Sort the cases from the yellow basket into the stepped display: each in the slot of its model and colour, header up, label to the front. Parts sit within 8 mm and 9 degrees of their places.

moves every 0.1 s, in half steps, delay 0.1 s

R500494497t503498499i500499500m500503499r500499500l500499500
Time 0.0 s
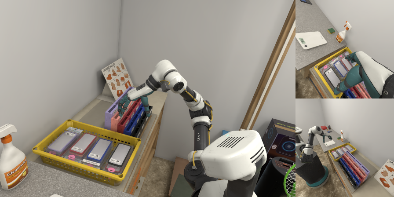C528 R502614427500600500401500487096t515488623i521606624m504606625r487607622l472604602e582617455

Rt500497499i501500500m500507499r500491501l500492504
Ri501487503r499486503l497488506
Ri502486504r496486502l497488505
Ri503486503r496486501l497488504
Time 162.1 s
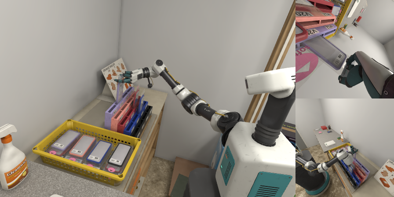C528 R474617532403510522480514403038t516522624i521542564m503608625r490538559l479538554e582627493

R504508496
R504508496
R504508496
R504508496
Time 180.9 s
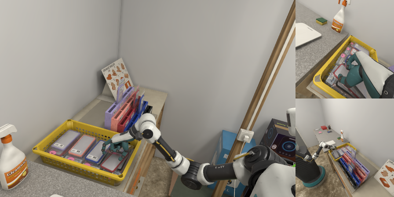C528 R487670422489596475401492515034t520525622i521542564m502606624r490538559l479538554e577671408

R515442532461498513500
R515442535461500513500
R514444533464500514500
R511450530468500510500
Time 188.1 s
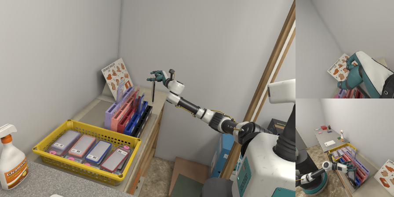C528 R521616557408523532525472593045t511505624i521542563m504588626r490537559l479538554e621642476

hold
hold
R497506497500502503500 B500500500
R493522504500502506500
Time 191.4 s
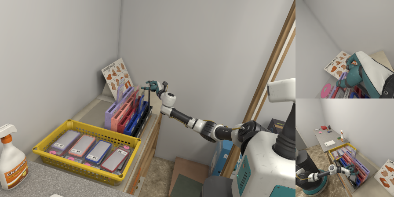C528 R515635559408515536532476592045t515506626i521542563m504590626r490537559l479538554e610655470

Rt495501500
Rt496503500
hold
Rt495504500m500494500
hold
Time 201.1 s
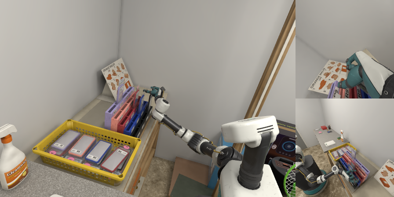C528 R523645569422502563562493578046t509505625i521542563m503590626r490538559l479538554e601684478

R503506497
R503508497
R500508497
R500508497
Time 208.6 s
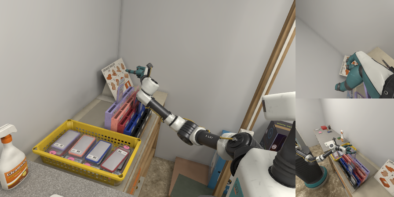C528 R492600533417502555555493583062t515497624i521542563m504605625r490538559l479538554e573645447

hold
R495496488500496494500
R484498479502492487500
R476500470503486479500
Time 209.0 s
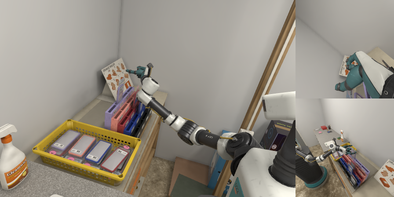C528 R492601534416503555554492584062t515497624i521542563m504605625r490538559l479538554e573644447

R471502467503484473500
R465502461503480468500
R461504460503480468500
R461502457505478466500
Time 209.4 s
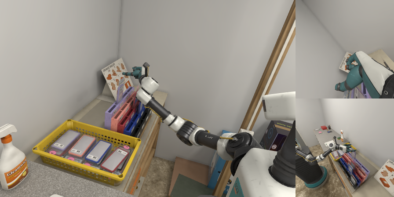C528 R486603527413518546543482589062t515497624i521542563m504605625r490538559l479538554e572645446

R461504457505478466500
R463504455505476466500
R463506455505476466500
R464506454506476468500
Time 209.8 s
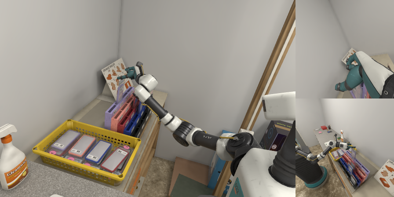C528 R477605519413537533523472593062t515497624i521542563m504605625r490538559l479538554e566645444

R467510454506476468500
R467512454506476468500
R467512454506476468500
R468516456507474469500
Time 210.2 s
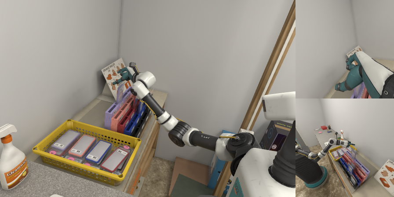C528 R470609509419555520500466594062t515497624i521542563m504605625r490538559l479538554e560643441

R470522454507474469500
R471530459509474471500
R470538460509472471500
R469542463507472472500
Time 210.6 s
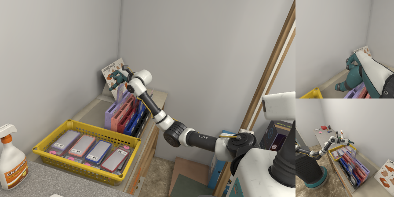C528 R464615501430571510475464590062t515497624i521542563m504605625r490538559l479538554e554642438

R471544462507472472500
R471548462507472472500
R471550462507472472500
R471554462509472474500
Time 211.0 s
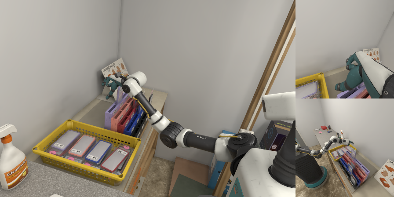C528 R458625493445583501451467581062t515497624i521542563m504605625r490538559l479538554e549641434

R471554462509470474500
R474556462509470474500
R474554462509470474500
R475558460509470474500
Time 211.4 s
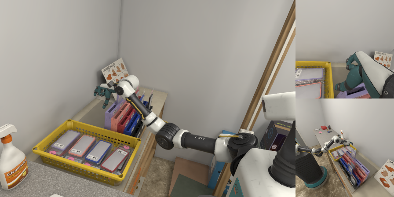C528 R452637486462592496430474567062t515497624i521542563m504605625r490538559l479538554e543640430

R477556462510470475500
R480558459508470476500
R478558458508470476500
R481558458508472476500
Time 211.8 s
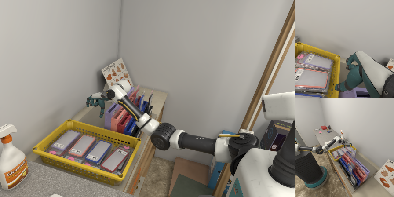C528 R447650478480598496414485548062t515497624i521542563m504605625r490538559l479538554e537637424

R482554459510472478500
R488544465507476481500
R493532471505482485500
R498516483503490492500
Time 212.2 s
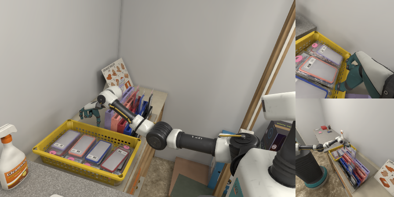C528 R444662471497600499405497530062t515497624i521542563m504605625r490538559l479538554e532632419

hold
hold
hold
hold
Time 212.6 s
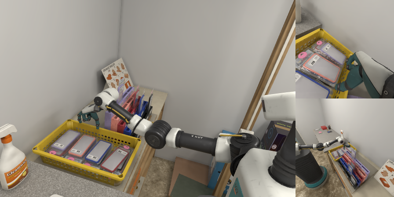C528 R443665469500600500403500526062t515497624i521542563m504605625r490538559l479538554e530630418

Rt500511500m500506499
hold
Rm500506499
Rm500504500
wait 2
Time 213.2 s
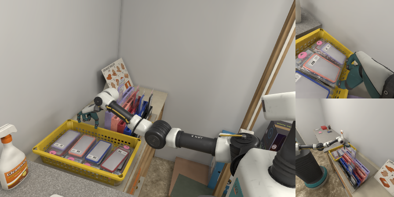C528 R443665469500600500403500526055t515508624i521542563m504613624r490538559l479538554e530630418

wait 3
R510500481501500501500
R518502460503498500500
R528508438504498499500
R534506427506498497500
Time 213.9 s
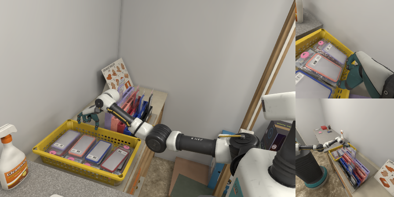C528 R445666466500600501403500525055t515508624i521542563m504613624r490538559l479538554e532637417

R542514415509498498500
R543518408509498498500
R542524406509498498500
R541530407510496496500
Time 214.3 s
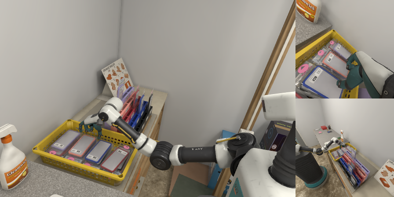C528 R452669450501600506403499524055t515508624i521542563m504613624r490538559l479538554e539655410

R537538416512496495500
R534544427512496495500
R523546447509496495500
R513544470507498496500
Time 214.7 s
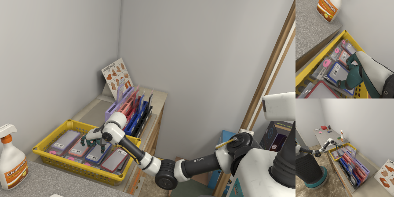C528 R460676433503599514402500522055t515508624i521542563m504613624r490538559l479538554e545668397

R505536488
R502532496
R500520497
R503514497
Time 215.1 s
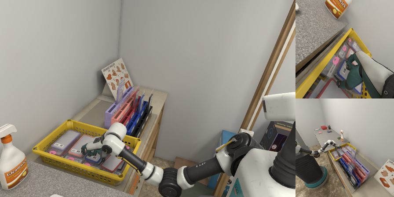C528 R461685430505598517402501521055t515508624i521542563m504613624r490538559l479538554e549672392

R507506496
R512504495t500501501
R516498494t499501501
R516496494t499500501
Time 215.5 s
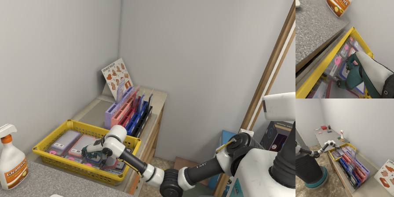C528 R462687430505598517402501521055t515508624i521542563m504614624r490538559l479538554e550673392

Rm499499500
R503496495500498500500t500498499m500499500
R495494483500494500500t501497499
R490492471500490500500t501499499
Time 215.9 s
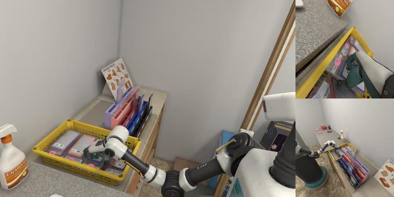C528 R464687429505598517402501521054t514509625i521542563m504613624r490538559l479538554e552674391

R486492464500490500500
R489492467500490500500t500501500
R493498477
R498504491
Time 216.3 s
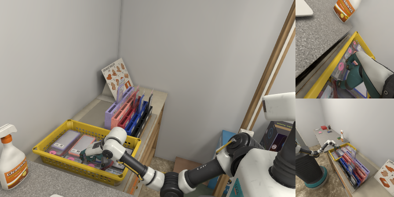C528 R461687423503598517401501514055t515508624i521542563m504613624r490538559l479538554e550673387

R501510499
R501514499
R501512499
R503508497
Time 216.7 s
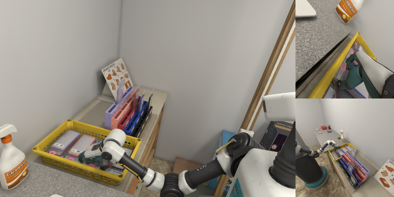C528 R461689422503598517401501513055t515508624i521542563m504613624r490538559l479538554e550674387

R503502497
hold
Rt500498500
Rt500497501
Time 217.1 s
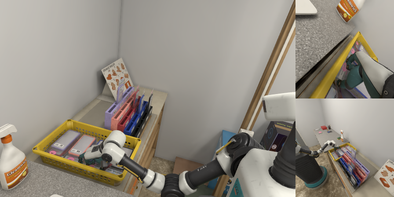C528 R461690422503598517401501513053t515509624i521542563m504613624r490538559l479538554e551674387

Rt501496501
Rt501500500m500490502
Rt501508499
R501496499t500511499m500490502
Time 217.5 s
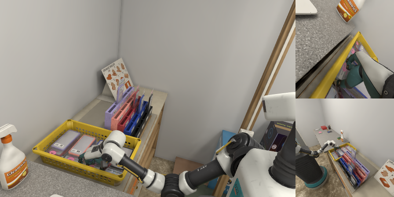C528 R461690422503598517401501513053t515509625i521542563m504611625r490538559l479538554e551674387

Rt499510499m499490501
Rt498508499m499490501
Rt497507499m499490501
Rm500490501
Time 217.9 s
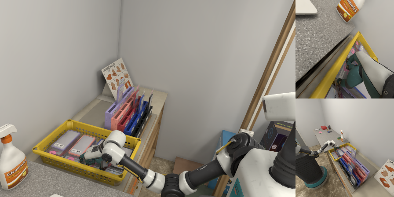C528 R461690422503598517401501513045t515513624i521542563m503605625r490538559l479538554e551674387

Rm501490501
Rt500507500
hold
hold
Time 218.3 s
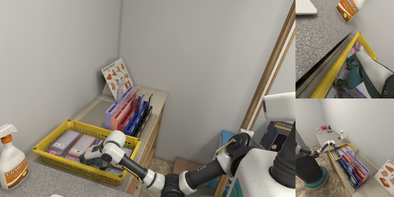C528 R461690422503598517401501513045t513512624i521542563m503603625r490538559l479538554e551674387

R501486499
R501480499500498500500
R501480499
hold
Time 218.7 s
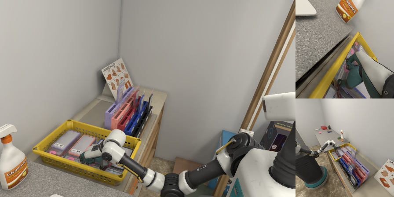C528 R461689422503598517401501513045t514512624i521542563m503602625r490538559l479538554e550674387

hold
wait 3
R499498499
hold
hold
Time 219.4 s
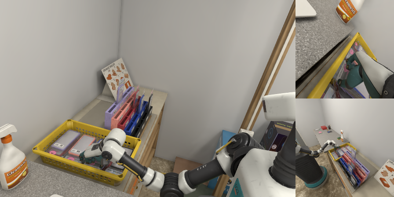C528 R461688422503598517401501512045t514512624i521542563m503602625r490538559l479538554e550673387

hold
Rt502508500m501493500
Rm501490501
hold
hold
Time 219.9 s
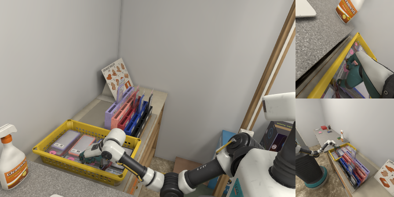C528 R461688422503598517401501512046t516511625i521542563m504601625r490538559l479538554e550673387

Rt498509500m500492501
Rt497509499
Rt496510499
hold
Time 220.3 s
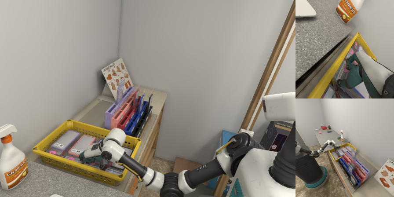C528 R461688422503598517401501512046t514511625i521542563m503601625r490538559l479538554e550673387

hold
Rt503514500m501496500
Rt504515500m502494500
Rt505514499
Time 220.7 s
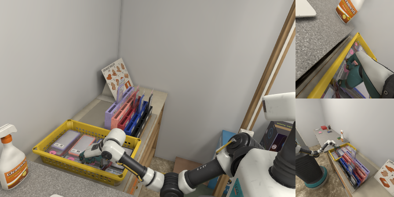C528 R461688422503598517401501512045t514512625i521542563m503603625r490538559l479538554e550673387

Rt502512499m502490501
Rt500512499
Rt497512499
hold
